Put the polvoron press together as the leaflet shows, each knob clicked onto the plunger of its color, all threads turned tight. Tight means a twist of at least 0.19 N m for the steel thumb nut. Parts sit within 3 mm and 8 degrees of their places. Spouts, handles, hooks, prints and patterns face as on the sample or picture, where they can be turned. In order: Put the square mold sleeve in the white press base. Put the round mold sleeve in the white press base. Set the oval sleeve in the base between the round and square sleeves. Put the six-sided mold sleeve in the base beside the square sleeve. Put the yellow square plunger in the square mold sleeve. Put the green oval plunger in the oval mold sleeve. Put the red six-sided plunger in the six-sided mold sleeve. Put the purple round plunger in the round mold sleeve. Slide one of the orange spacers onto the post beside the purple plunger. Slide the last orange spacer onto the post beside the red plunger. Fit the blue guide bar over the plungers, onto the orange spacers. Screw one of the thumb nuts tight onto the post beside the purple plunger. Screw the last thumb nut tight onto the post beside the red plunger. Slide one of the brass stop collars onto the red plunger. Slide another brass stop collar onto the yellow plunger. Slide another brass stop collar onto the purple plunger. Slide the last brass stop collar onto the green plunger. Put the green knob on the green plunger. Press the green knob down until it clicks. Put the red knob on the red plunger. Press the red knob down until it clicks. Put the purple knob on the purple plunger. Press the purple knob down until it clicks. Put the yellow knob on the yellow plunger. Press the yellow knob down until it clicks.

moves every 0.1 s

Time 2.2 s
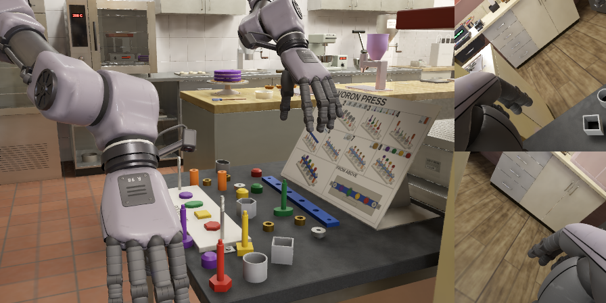C514 R481566363500600500537500407096t515488623i526605624m505606625r484606622l460602603e410482429 L535536463500600500463500593096t515512623i526395624m505394625r484394622l460398603e524463564

hold
hold
Lr501511501l500502501
Lr504542494l505524507
Lr505563467l511553495
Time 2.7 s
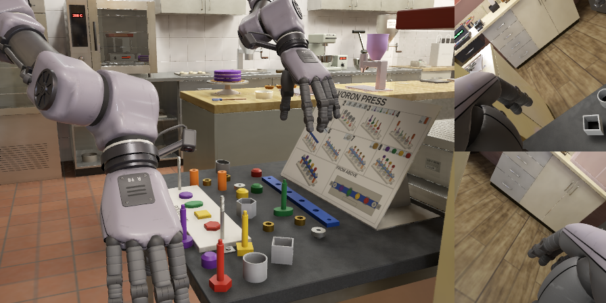C514 R481566363500600500537500407096t515488623i526605624m505606625r484606622l460602603e410482429 L535536463500600500463500593096t515512623i526395624m505394625r485411622l462405607e524463564

Lr503549447l512560467
Lr501521458l507537454
Lr500503480l501509467
Lr500501493l499498485
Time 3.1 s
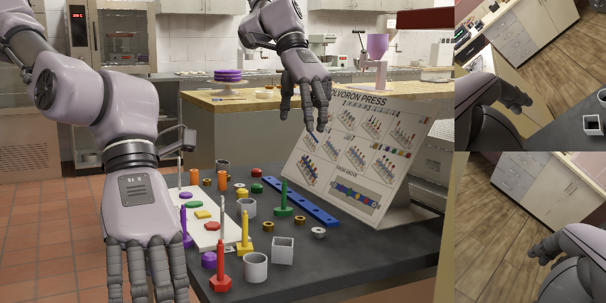C514 R481566363500600500537500407096t515488623i526605624m505606625r484606622l460602603e410482429 L535536463500600500463500593096t515512623i526395624m505394625r489460570l473463564e524463564

Lr500500495l500499494
L499506496500502500500t500497501i500503501m500504500l500500496
L497515490500507500500t500493501i499507501m500507500
L493527482500511500500t500490501i499510501m500510500
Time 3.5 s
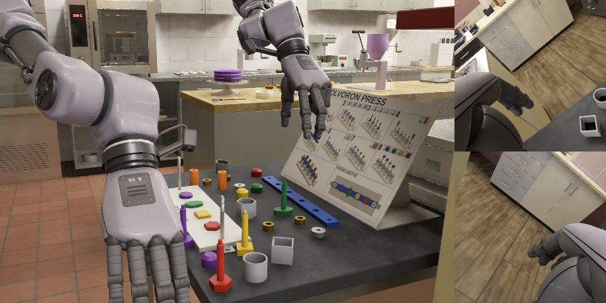C514 R481566363500600500537500407096t515488623i526605624m505606625r484606622l460602603e410482429 L534540460500600500469500595092t515507624i525401626m505399625r489460566l473462559e518472563

L492535477500515500500t500489500i499510500m500510500
L490540473500517500500t500490500i499509500m500511500
L491541473500518499500t500490500i499510500m500511500
L491543474500517499500t500494500i500504500m500505500
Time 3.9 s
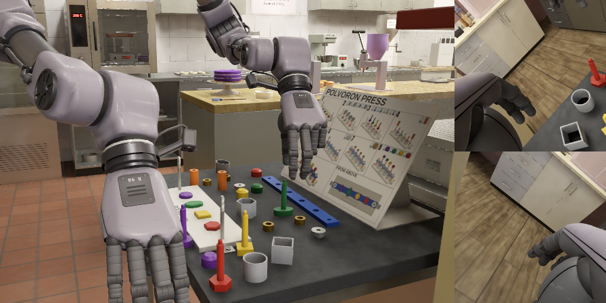C514 R481566363500600500537500407096t515488623i526605624m505606625r484606622l460602603e410482429 L530557449500600500493500600066t515494624i524413626m505413625r489460566l473462559e500495549

L492541476500516499500t500494500i500503500m500505500
L492543477500515500500t500499500i500499500m500501500
L492544479500514500500t500488500i500506500m500506500r500500499l500500499
L494540484500511499500t500499500i500501500m500502500r500499500l500501500
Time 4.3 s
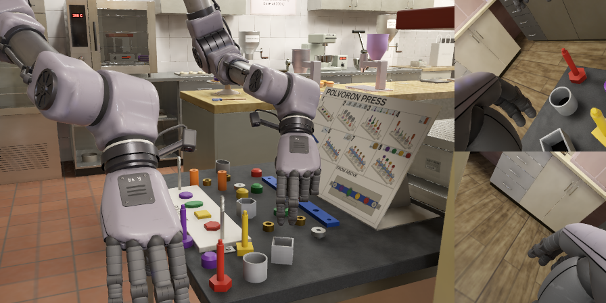C514 R481566363500600500537500407096t515488623i526605624m505606625r484606622l460602603e410482429 L526573440499600500511500599059t515489624i524415626m505416625r489460566l473462559e492505532

L496533490500507499500t500499500i500499500r500499500
L499520496t500504500i500500499m500499500r500500501l500500501
L500509500500501500500
Li500502500
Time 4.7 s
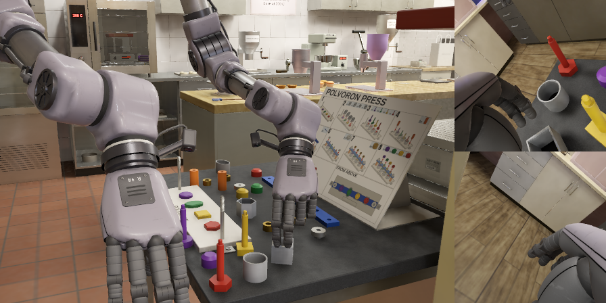C514 R481566363500600500537500407096t515488623i526605624m505606625r484606622l460602603e410482429 L525583438500600500518500598057t515489624i524417625m505417625r489460567l473463560e490507524

hold
Lt500499500i500501500
L501504501t500496500i500504500m500504500
L500511502t500495500i500505500m500505500
L499514502t500495500i500505500m500505500
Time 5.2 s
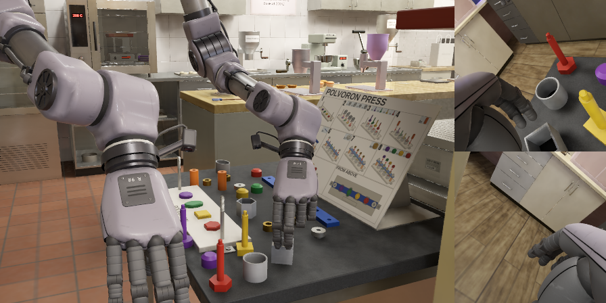C514 R481566363500600500537500407096t515488623i526605624m505606625r484606622l460602603e410482429 L526584438500600500518500598053t515487624i524419625m505419625r489460567l473462560e490507524

L499513501t500496500i500505500m500505500
L500510501t500496500i500505500m500505500
L500508500t500496500i500505500m500505500
L500505500t500496500i500505500m500505500
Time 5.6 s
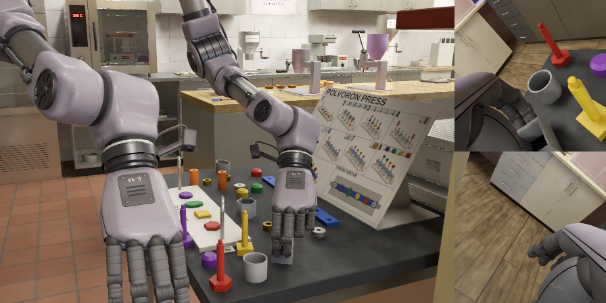C514 R481566363500600500537500407096t515488623i526605624m505606625r484606622l460602603e410482429 L525589439500600500518500598041t515482624i523426625m505426625r489460567l473462560e490507522

Lt500496500i500505500m500505500
Lt500496500i500505500m500505500
Lt500499500i500501500m500501500
Lt500490498i500503499m500503498r500500498l500500498
Lt501482496i500506498m500506497r500500497
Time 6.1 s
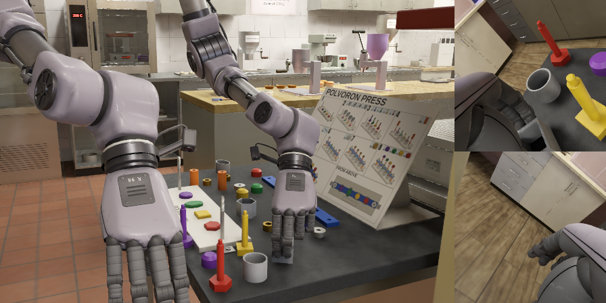C514 R481566363500600500537500407096t515488623i526605624m505606625r484606622l460602603e410482429 L525590439500600500518500598035t515480625i523430625m505430625r489460566l473462559e490507521

Lt502479495i499509498m500509497r500500497l500500497
Lr500500497
Lt502480495i499511498m500511497r500500497l500500498
L500492501r500500497l500500498
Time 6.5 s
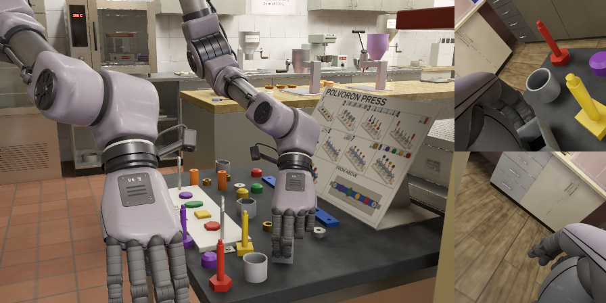C514 R481566363500600500537500407096t515488623i526605624m505606625r484606622l460602603e410482429 L525590439500600500518500598033t515478624i523430625m505430625r489460562l473462556e490507521

L499481501r500500497l500500498
L496469505500499500500
L492462509500497500500r500499497l500499498
L486462515500494500500
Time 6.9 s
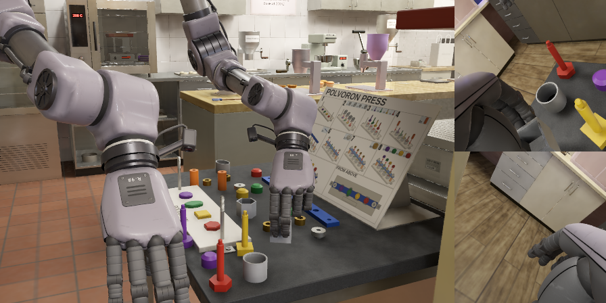C514 R481566363500600500537500407096t515488623i526605624m505606625r484606622l460602603e410482429 L524578441500600500516500599032t515478624i523430625m505430625r489460559l473462554e489506530

L481466520500492500500
L476474525500491500500r500499499l500499498
L472481530500489501500
L467488534500487501500
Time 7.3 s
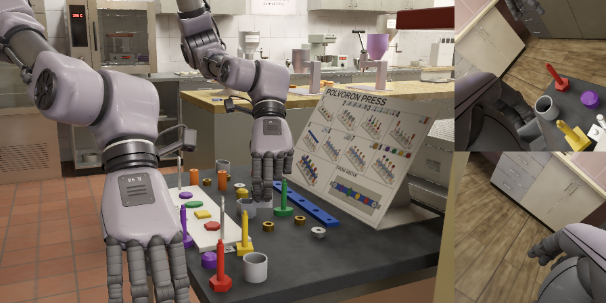C514 R481566363500600500537500407096t515488623i526605624m505606625r484606622l460602603e410482429 L514566451500600500503500600032t515478624i522430625m505430625r488458557l472461552e482503546

L465494536500486500500m500510497r500499499l500499499
L465500537500485500500
L465504538500485500500
L467509536500486500500
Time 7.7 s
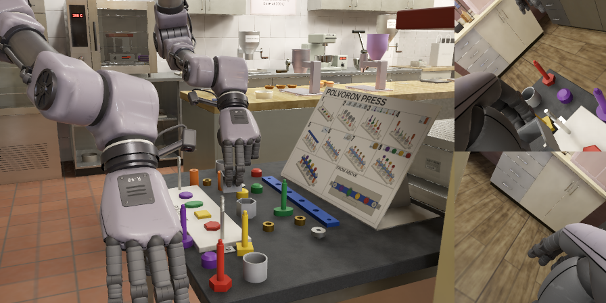C514 R481566363500600500537500407096t515488623i526605624m505606625r484606622l460602603e410482429 L502565464500600500484500599032t515478624i523430625m505430625r488457556l472460551e460497560

L468515534500487500500
L473522529500490500500
L478529523500492500500
L487531514500494500500
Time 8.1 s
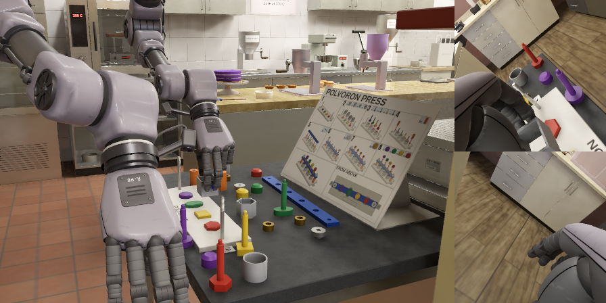C514 R481566363500600500537500407096t515488623i526605624m505606625r484606622l460602603e410482429 L488574479500600500466500594032t515478624i523430625m505430625r488457556l472460551e442491563

L493529508
L497520503500499500500
L499509501
L500502500
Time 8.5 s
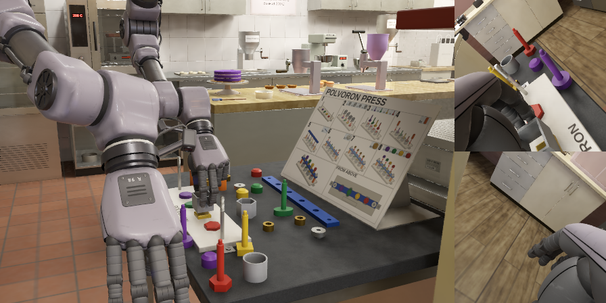C514 R481566363500600500537500407096t515488623i526605624m505606625r484606622l460602603e410482429 L486582481500600500463500593032t515478624i523430625m505430625r488457556l472460551e441492561

hold
hold
L500501500
L500502499
L500504499
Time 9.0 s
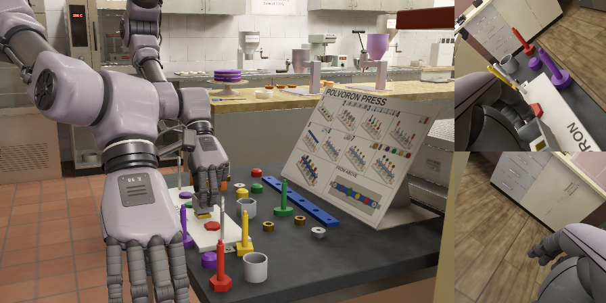C514 R481566363500600500537500407096t515488623i526605624m505606625r484606622l460602603e410482429 L486583481500600500463500593032t515478624i523430625m505430625r488457556l472460551e441492561

L500505499
L500505500
L500505501
L500505500
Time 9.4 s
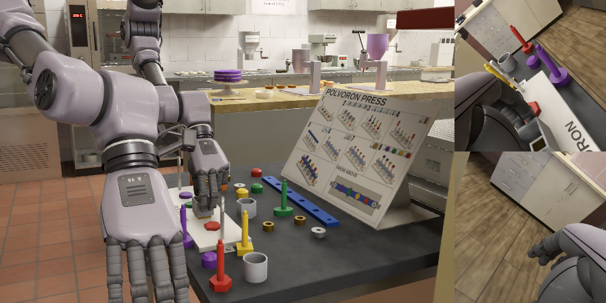C514 R481566363500600500537500407096t515488623i526605624m505606625r484606622l460602603e410482429 L486585481500600500463500593032t515478624i523430625m505430625r488457556l472460551e442493560

L500505500
L500505500
L501505500
hold
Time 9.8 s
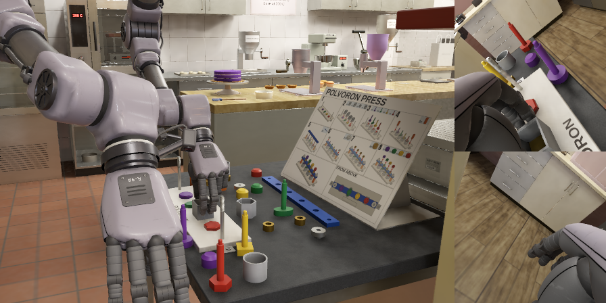C514 R481566363500600500537500407096t515488623i526605624m505606625r484606622l460602603e410482429 L486587481500600500463500593032t515478624i522431625m505431625r488457556l472460551e442493559

L500499500
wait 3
L500500500
hold
Lt501490498i500505499m500505499
L500499500t501500500i500501500m500501500
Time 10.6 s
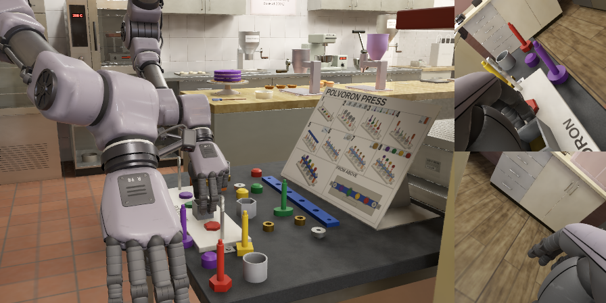C514 R481566363500600500537500407096t515488623i526605624m505606625r484606622l460602603e410482429 L486587481500600500463500593033t515479624i522431625m505430625r488457556l472460551e442493559

Lt500501500i500499500m500499500
hold
Lt499500500i500499500m500499500
Li500499500m500499500
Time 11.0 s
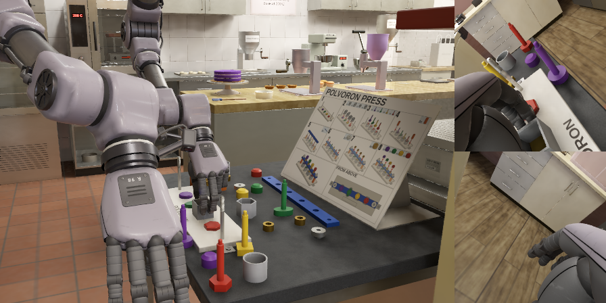C514 R481566363500600500537500407096t515488623i526605624m505606625r484606622l460602603e410482429 L486586481500600500463500593037t515481624i523429626m505429626r488457556l472460551e442493560

L500499500t500504500i500495500m500495500
Lt500508500i501491500m500491500r500502505l500501504
L500492500t500510500i501489500m500489500r500503506l501503505
L500480500t500508500i501491500m500490500r500502507l501502506
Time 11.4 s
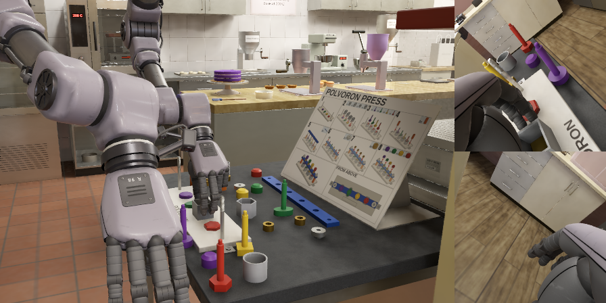C514 R481566363500600500537500407096t515488623i526605624m505606625r484606622l460602603e410482429 L486585481500600500463500593052t515488625i523420626m505420626r489459560l473461554e442493560

L501467498r500501505l500501505
L503459493500501500500r500500504
L508462483500504500500
L513469471500507500500
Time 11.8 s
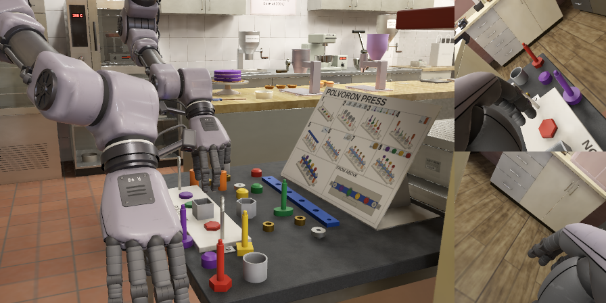C514 R481566363500600500537500407096t515488623i526605624m505606625r484606622l460602603e410482429 L488570478500600500465500594062t515492625i524415626m505414626r489460565l473462559e440490563

L517481462500508500500
L520491456500509500500
L522497452500511500500
L522499451500511500500
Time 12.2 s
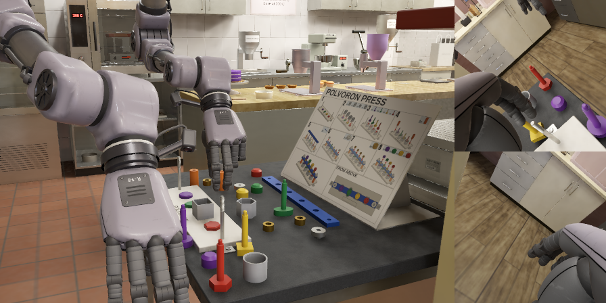C514 R481566363500600500537500407096t515488623i526605624m505606625r484606622l460602603e410482429 L496565460500600500479500598062t515492625i524415626m505414626r489460566l473462559e452501551

L522500451500510500500
L522503451500510500500
L521507453500511500500
L520512455500510500500
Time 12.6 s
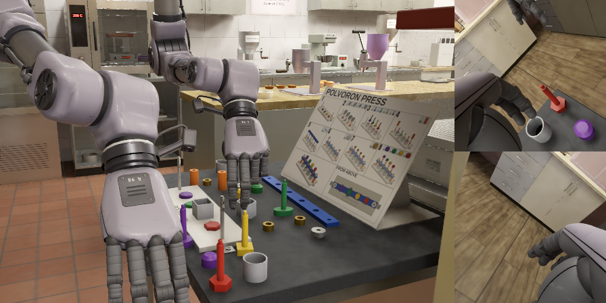C514 R481566363500600500537500407096t515488623i526605624m505606625r484606622l460602603e410482429 L505566439500600500494500600062t515492625i524415626m505414626r489460566l473462559e465509533

L518519460500509500500
L515527466500507500500
L511530477499505500500
L506531487
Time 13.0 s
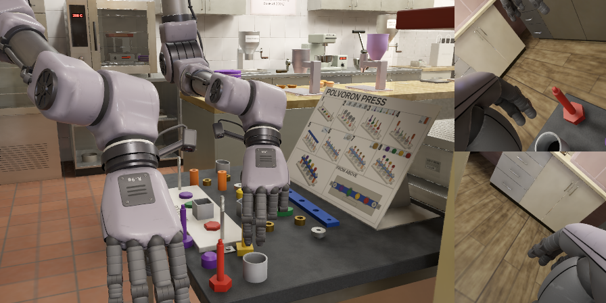C514 R481566363500600500537500407096t515488623i526605624m505606625r484606622l460602603e410482429 L511577424500600500505500600062t515492625i524415626m505414626r489460566l473462559e474511516

L502523495500501500500
hold
L500502500
hold
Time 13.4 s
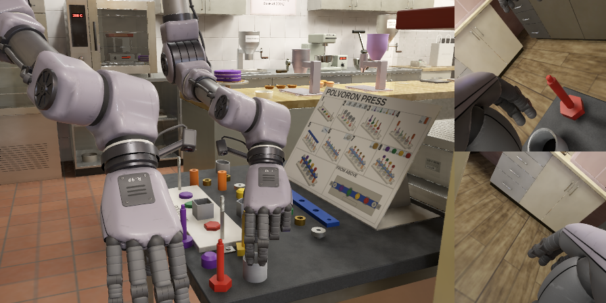C514 R481566363500600500537500407096t515488623i526605624m505606625r484606622l460602603e410482429 L512582423500600500506500600062t515492625i524415626m505414626r489460566l473462559e475511512

hold
L500507500t500497500i500503500m500504500
L500513500t500495500i500504500m500505500
L499515500i500504500m500505500
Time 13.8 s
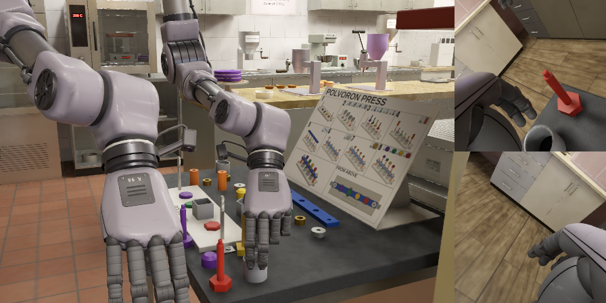C514 R481566363500600500537500407096t515488623i526605624m505606625r484606622l460602603e410482429 L512585423499600500506500600057t515490625i524418626m505417626r489460566l473462559e475511512

L500513500t500496500i500504500m500506500
L500510500t500496500i500505500m500506500
L500507500t500496500i500505500m500506500
Lt500496500i499506500m500506500
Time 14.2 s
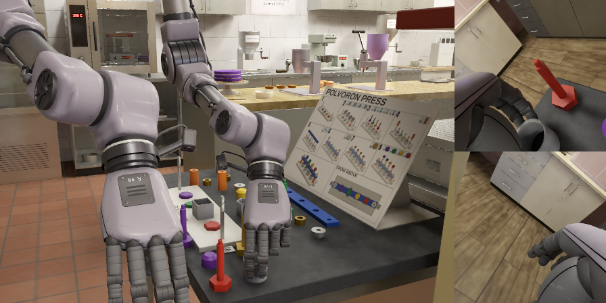C514 R481566363500600500537500407096t515488623i526605624m505606625r484606622l460602603e410482429 L512590423500600500506500600046t515485625i523423626m505425626r489460566l473462559e476510510

Lt500496500i499506500m500506500
Lt500496500i499506500m500506500
Lt500495500i499506500m500506500
Lt500499499i500502499m500502499
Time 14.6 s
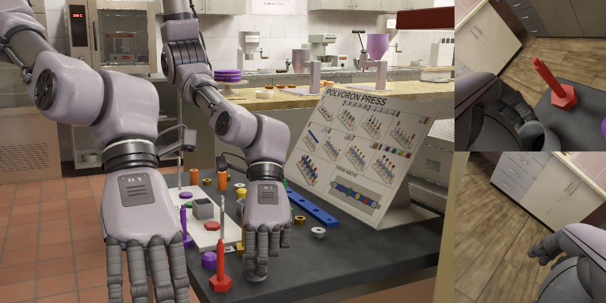C514 R481566363500600500537500407096t515488623i526605624m505606625r484606622l460602603e410482429 L512590423500600500506500600037t515482625i523430626m505431626r489460566l473462559e475510510

Lt501491499i500504499m500504498r500500499
Lt502482497i499507498m500507497r500500497l500500498
Lt502478496i499510498m500509497
L500498500r500500497l500500497
